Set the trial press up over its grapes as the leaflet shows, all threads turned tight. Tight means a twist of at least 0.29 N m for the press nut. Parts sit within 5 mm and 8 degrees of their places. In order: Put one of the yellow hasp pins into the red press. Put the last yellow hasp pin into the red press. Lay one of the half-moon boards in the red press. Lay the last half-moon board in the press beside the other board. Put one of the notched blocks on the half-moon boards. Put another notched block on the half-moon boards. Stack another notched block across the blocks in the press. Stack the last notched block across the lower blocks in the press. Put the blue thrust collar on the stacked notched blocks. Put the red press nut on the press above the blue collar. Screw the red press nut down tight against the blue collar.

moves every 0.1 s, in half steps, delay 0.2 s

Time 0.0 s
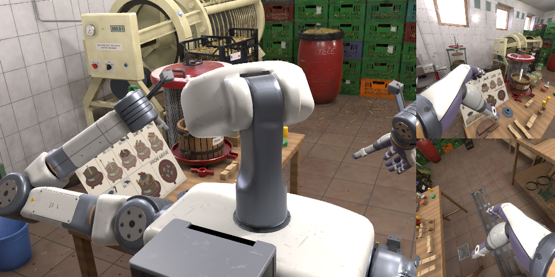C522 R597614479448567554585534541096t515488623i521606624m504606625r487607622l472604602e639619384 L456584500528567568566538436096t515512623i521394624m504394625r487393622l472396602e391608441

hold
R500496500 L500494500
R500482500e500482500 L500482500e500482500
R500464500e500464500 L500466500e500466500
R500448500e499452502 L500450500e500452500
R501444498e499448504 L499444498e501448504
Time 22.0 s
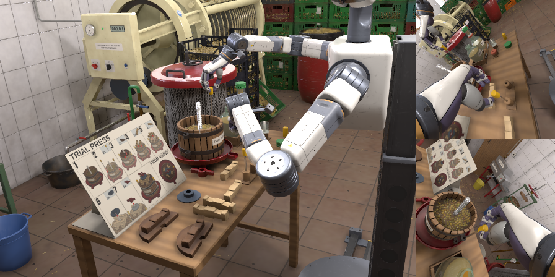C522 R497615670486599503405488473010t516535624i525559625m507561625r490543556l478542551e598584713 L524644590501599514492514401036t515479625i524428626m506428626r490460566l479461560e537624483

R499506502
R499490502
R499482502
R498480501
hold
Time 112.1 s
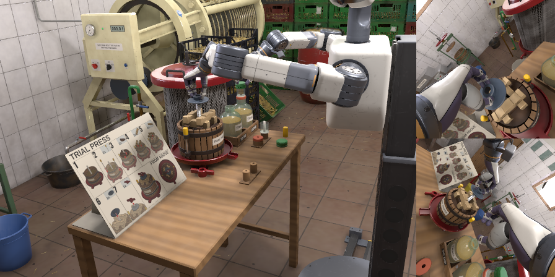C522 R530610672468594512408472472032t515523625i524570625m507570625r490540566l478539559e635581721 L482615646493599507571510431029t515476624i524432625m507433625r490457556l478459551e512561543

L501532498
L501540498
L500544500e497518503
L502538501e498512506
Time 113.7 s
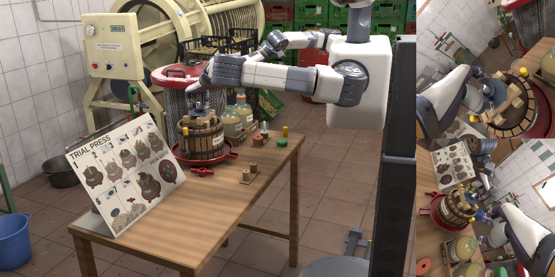C522 R530610672468594512408472472032t515523625i524570625m507570625r490540566l478539559e635581721 L482628646492599509571512431051t515487624i524422626m507421626r490459562l479461557e510568543

Lr500500502
Lt499501501l501500501
Lr500501501
Lt499500501
L500490500
L498466499
L499444498t500489500i500511500m500511500
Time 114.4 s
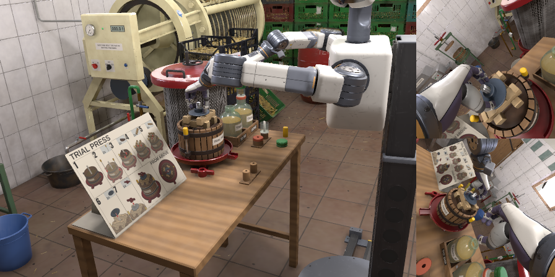C522 R530610672468594512408472472032t515523625i524570625m507570625r490540566l478539559e635581721 L482628646492599509571512431052t515488625i524422626m507421626r490460566l479461559e510568543

L502438492500502500500
L506450479499508502500t501489499i500506499m500506499
L508470459499518504500t500494499i500503499m500503499e500482450
L508492436496530505500t500498499i500502500m500502499e497496422
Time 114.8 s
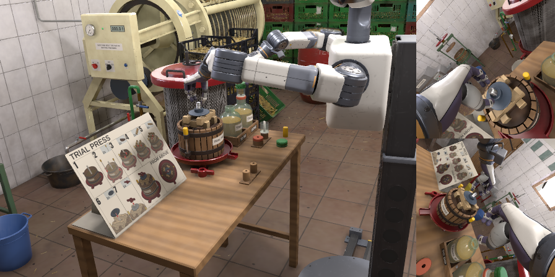C522 R530610672468594512408472472032t515523625i524570625m507570625r490540566l478539559e635581721 L482618645492599509571512430034t515479625i524431626m507431626r490460566l479461559e511564541

L511512416496538505500t500493499i499505500m499505499r500500499l500500499e499506402
L514532406498546508500t500498500i500499500m500501500r500499500l500501500
L517550405498554508500t501491498i499503499m500504499r500500498l500500499
L516568413497558510500t500501501i500498501m500499501r500500501l500500501
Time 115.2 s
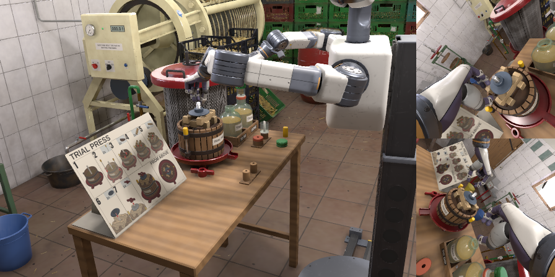C522 R530610673468594511408472472032t515523625i524570625m507570625r490540566l478539559e636581721 L484616634490599509557513419026t515475624i524433625m506433625r490460566l479461559e511562527

L512580429499560510500i500499501
L511592439499562510500
L510596451501562511500t500502500m500499500
L510602457503560511500
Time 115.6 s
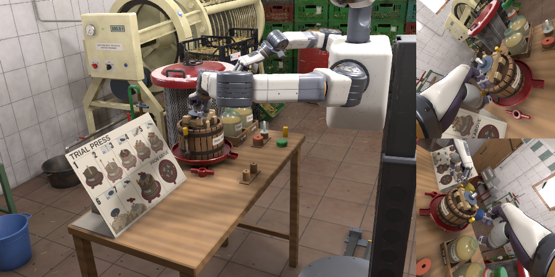C522 R530610672468594512408472472032t515523625i524570625m507570625r490540566l478539559e635581721 L487631615487598513515515402024t515473625i523433626m506434625r490460566l479461560e512572507

L509606461503556511500e512590480
L508606465504550509500e510580493
L506604471504542507500
L506596479503528505500
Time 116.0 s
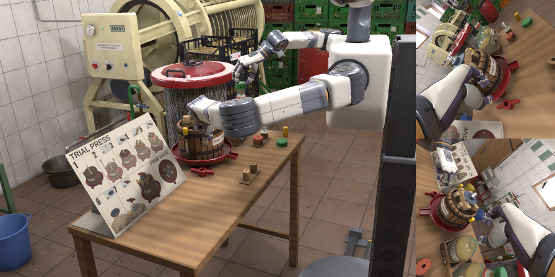C522 R530610672468594512408472472032t515523625i524570625m507570625r490540566l478539559e635581721 L489651606487597520475516405026t515474624i523433626m506433625r490460566l479461560e514589500

L503578488501514502500
L502554494
L501528498
L500510500
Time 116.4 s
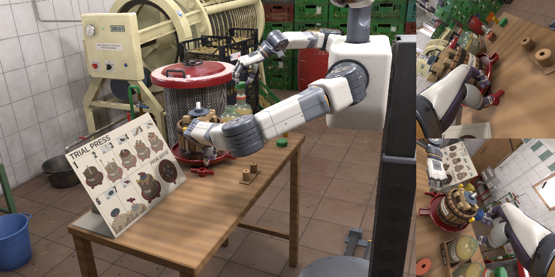C522 R530610672468594512408472472032t515523625i524570625m507570625r490540566l478539559e635581721 L490669603488596524459517411026t515474624i523433626m506433625r490460566l479461560e517603500

L499502502
hold
hold
L501520502499498502500
L503538505499494502500e500510508
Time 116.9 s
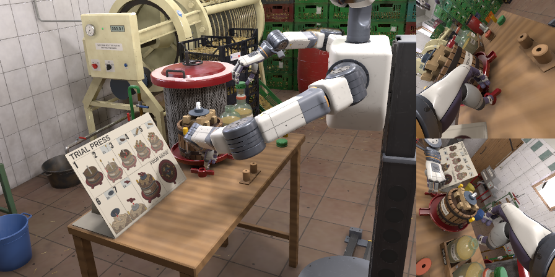C522 R530610672468594512408472472032t515523625i524570625m507570625r490540566l478539559e635581721 L490672603488596524458517411026t515474624i523433626m506433625r490460566l479461560e517605501

L503546505
L499538502
L500524500
hold
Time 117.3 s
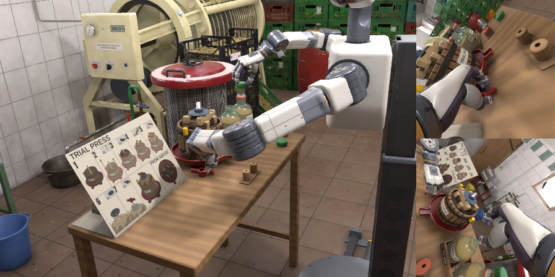C522 R530610672468594512408472472032t515523625i524570625m507570625r490540566l478539559e635581721 L491677603487596523460516410026t515474624i523433626m506433625r490460566l479461560e517607502

hold
Lt500495500i500506500m500505500
hold
Lt500495500i500507499m500505500
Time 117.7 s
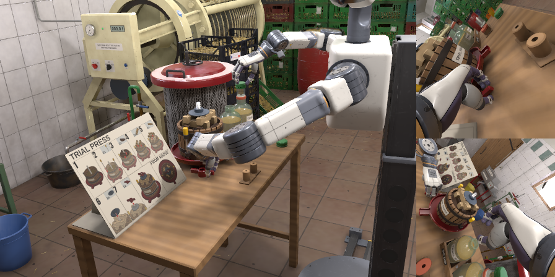C522 R530610672468594512408472472032t515523625i524570625m507570625r490540566l478539559e635581721 L491681604487596523461516410026t515474624i523433626m506433625r490460566l479461560e517609503

Lt500496500i500507499m500505500
Lt500496500i500506500m500505500
Lt500496500m500505500
Lt500501500i500499500m500505500
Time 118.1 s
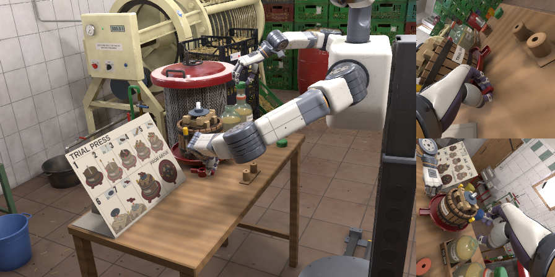C522 R530610672468594512408472472032t515523625i524570625m507570625r490540566l478539559e635581721 L491681604487596523461516410012t515468624i524441625m506440625r490460566l479461560e517609503

Lt500497499i500502499m500501499
Lt501491497i499505498m500503498r500500498l500500498
Lt502485496i499508498m500505497r500500497l501500497
L501500498t502485495
L508500488m499506497r500500497l501499497
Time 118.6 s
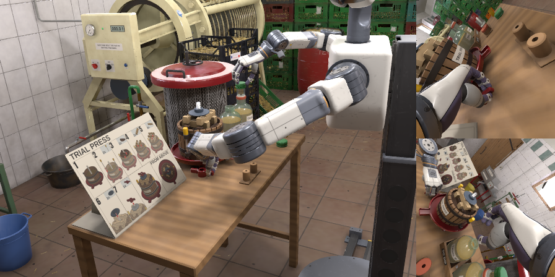C522 R530610672468594512408472472032t515523625i524570625m507570625r490540566l478539559e635581721 L491681604487596523461516410009t515467624i524443625m506442625r490460566l479461559e517609503

L515500475i498508497r500500497
L519500468m499507497r500500497l500500498
L518500466r500500497l500500498
L518500468
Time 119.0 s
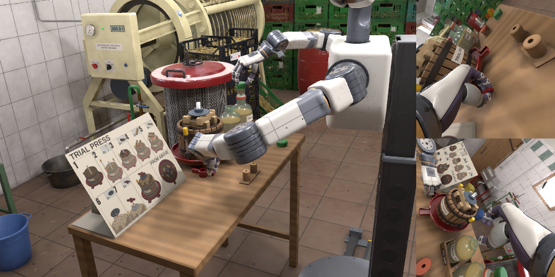C522 R530610673468594511408472472032t515523625i524570625m507570625r490540566l478539559e635581721 L492681601487596523461516410007t515465624i524444626m506442625r490460562l479460556e518608501

L516498471t502490497i499505498m500505498
Lt501496499i500502499m500502499r500500501
L504500493t500501500i500499500m500499500l500500501
L500500500t500503500i500497500m500497500
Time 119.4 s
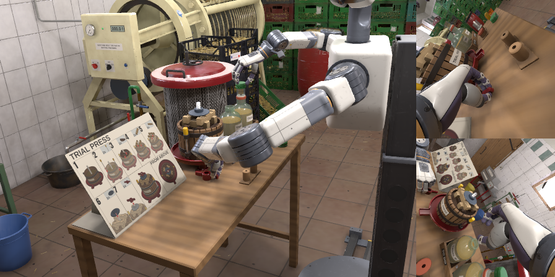C522 R530610672468594512408472472032t515523625i524570625m507570625r490540566l478539559e635581721 L495681595487596523461516410007t514466624i524444625m506442625r490460559l479460554e521608494

Lt500505500i500495500m500495500
Lt501517500i500481500m500483500r500500502l500500502
Lt501514500i500482500l501501503
Lr500500502
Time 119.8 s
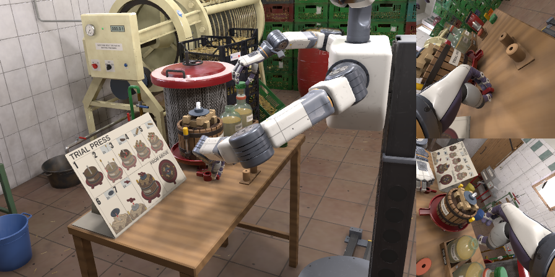C522 R530610672468594512408472472032t515523625i524570625m507570625r490540566l478539559e635581721 L496681594487596523461516409012t514468624i524442625m506440625r491460561l479460554e521608493

Lr500500502l500501502
Li500499500r500500502l500500502
Lr500500502
hold
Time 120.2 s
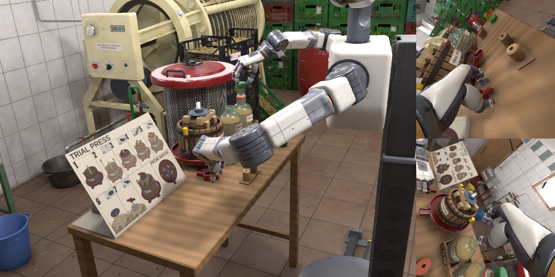C522 R530610672468594512408472472032t515523625i524570625m507570625r490540566l478539559e635581721 L496680594487596523461516409044t515483624i524424625m506424625r491460563l479461558e521608493

Lt500503500i500497500m500497500r499500502l500500501
L491500504495500495500
L479500509489500488500e480488534
L469498514483498485500
L466498517482498484500
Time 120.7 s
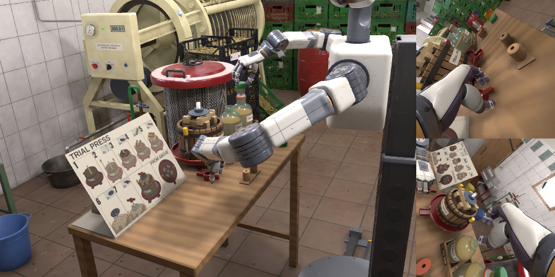C522 R530610672468594512408472472032t515523625i524570625m507570625r490540566l478539559e635581721 L495680595489597521461516409049t515485624i524421625m506421625r490460566l479461560e521608494

L468498516483498485500
L476498512485500487500
L484498506
L493500502497500497500
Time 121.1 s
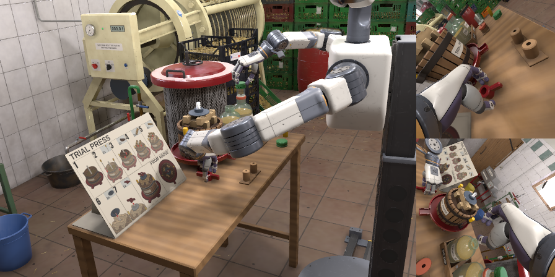C522 R530610672468594512408472472032t515523625i524570625m507570625r490540566l478539559e635581721 L489680597500600510463509407050t515486624i524421625m506421625r490460566l478461560e516605505

hold
hold
hold
L499500502498510499500
L499502504498518499500t500494500i500505500m500505500
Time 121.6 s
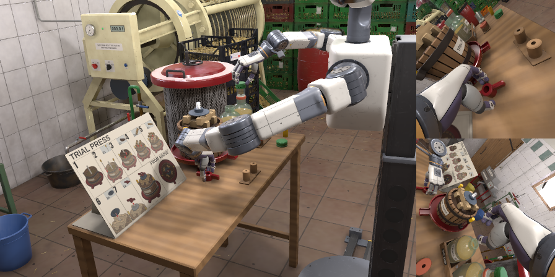C522 R530610672468594512408472472032t515523625i524570625m507570625r490540566l478539559e635581721 L488680598502600507464507407050t515486624i524421625m506421625r490460566l478461560e515605508

L499502504498516499500
Li500505500m500505500
Lt500496500i500505500m500505500
Lt500497500i500505500m500505500
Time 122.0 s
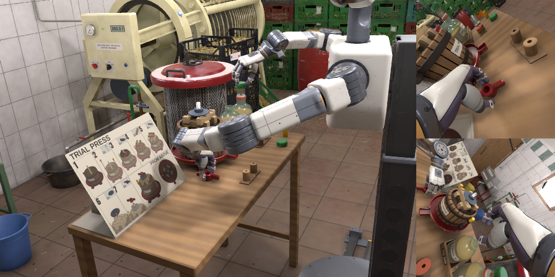C522 R530610672468594512408472472032t515523625i524570625m507570625r490540566l478539559e635581721 L487681598503600506456506411043t515482624i524424625m506424625r490460566l478461560e514606512

Lt500497500i500505500m500505500
Lt500497500i500505500m500505500
Lt500496500i500501500m500505500
Lt500496500i500499500m500503500
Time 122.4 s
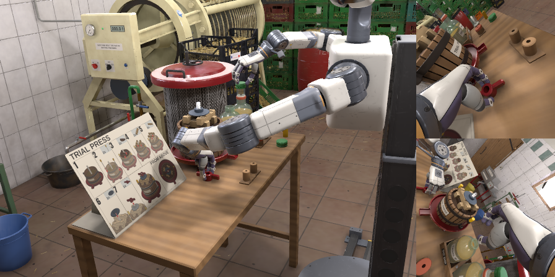C522 R530610672468594512408472472032t515523625i524570625m507570625r490540566l478539559e635581721 L487680598503600506455506411033t515478624i524430625m506430625r490460566l478461560e514606512

L498500499t500493499i499504499m500503499r500500499l500500499
Lt501486497i499508498m500507497r500500497l501500497
Lt501486496
Lt501485496i499509498m500509497r500500497l501499497
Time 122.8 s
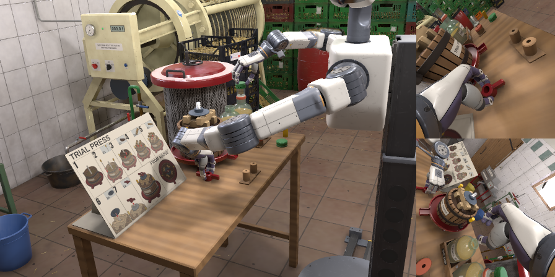C522 R530610672468594512408472472032t515523625i524570625m507570625r490540566l478539559e635581721 L487680598503600505455506411029t515476624i524431625m506432626r490460566l478461559e514606512

Lr500500497l501499497
hold
Lr500500497l500500498
hold
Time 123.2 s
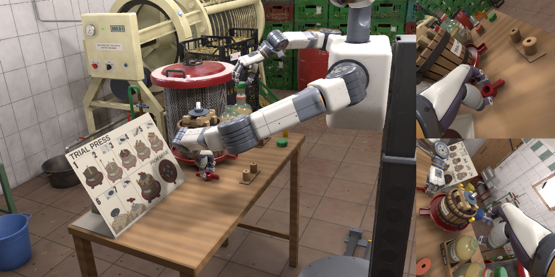C522 R530610672468594512408472472032t515523625i524570625m507570625r490540566l478539559e635581721 L487680598503600505455506411027t515475624i524432625m506434625r490460562l479460555e514606512

Lr500499497l500500498
L500486500
L500460500
L499430504500494500500t501484496r500499498l500499499e495460482
L499410510500484500500t501482495i499509498m499509497l500499499e494448476
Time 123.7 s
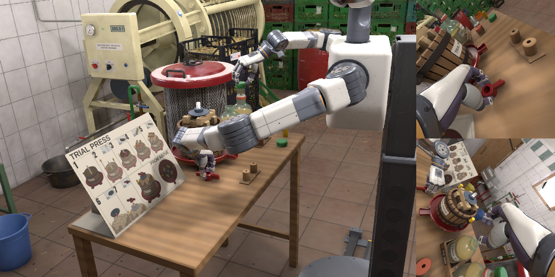C522 R530610672468594512408472472032t515523625i524570625m507570625r490540566l478539559e635581721 L487680598503600505455506411027t515476624i524432625m506434625r490460558l478460553e514606512

L497402518500470500500t501480494i499510497m499510496r500499499l500499499e495442474
L494400527500454500500t501479494i499511497r500498499l500499499e497436472
L493406531502444499500e498428477
L495412534502440499500e497422489
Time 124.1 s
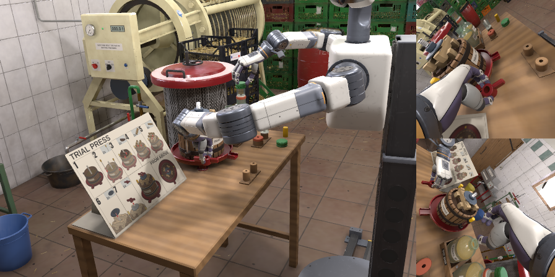C522 R530610672468594512408472472032t515523625i524570625m507570625r490540566l478539559e635581721 L487661601502600506469506405027t515475624i524433625m506434625r490459557l478459552e513597507

L494418536500436500500e499416498
L495424538500436500500e499412510
L495428538500436500500e499414525
L495430538501436498500e500420535
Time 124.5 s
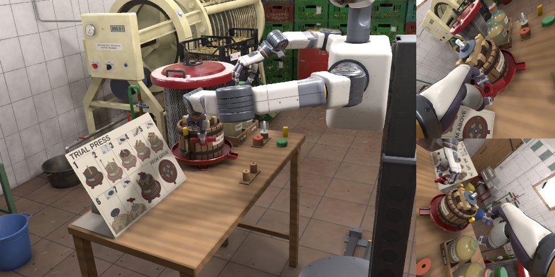C522 R530610672468594512408472472032t515523625i524570625m507570625r490540566l478539559e635581721 L485646606499600506506506400027t515475624i524433625m506434625r490457556l478458551e512581505

L495432540502434501500e500434544
L496438543502434501500e499446554
L496438549500434500500
L495440555500434500500
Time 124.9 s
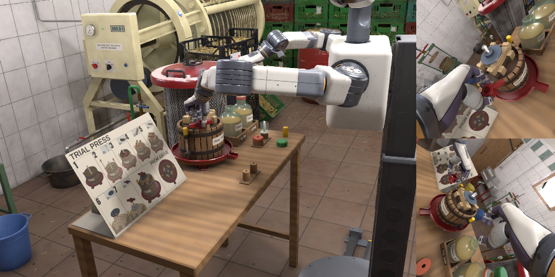C522 R530610672468594512408472472032t515523625i524570625m507570625r490540566l478539559e635581721 L484631615496600506552507415027t515475624i524433625m506434625r490457556l478458551e512565511

L496444559500436500500
L496446565500436500500
L497450570500438500500e517464617
L497458570500442500500e524472621
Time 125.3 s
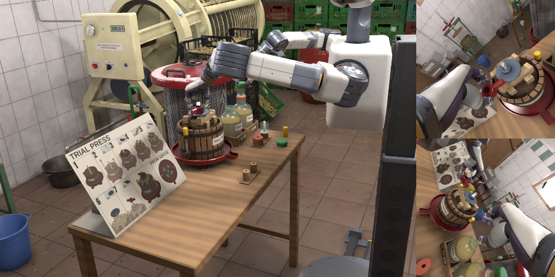C522 R530610672468594512408472472032t515523625i524570625m507570625r490540566l478539559e635581721 L483619626494600504584507447027t515475624i524433625m506434625r490457556l478458551e512557526

L498468566500448500500e527484612
L499482556500458500500e525498594
L498496545500470500500e520506574
L499510533500484500500e514510552
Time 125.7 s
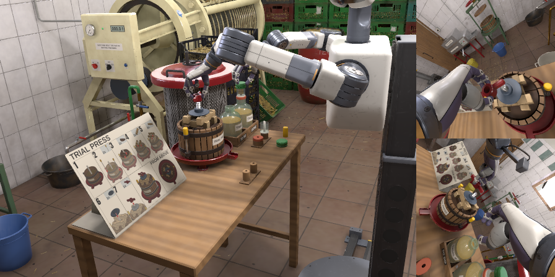C522 R530610673468594512408472472032t515523625i524570625m507570625r490540566l478539559e635581721 L482612640493600501598507483027t515475624i524433625m506434625r490457556l478458551e516552550

L500514523502492501500e508510531
L499512510e502508513
L499506502499500502500e499506504
Le500500500
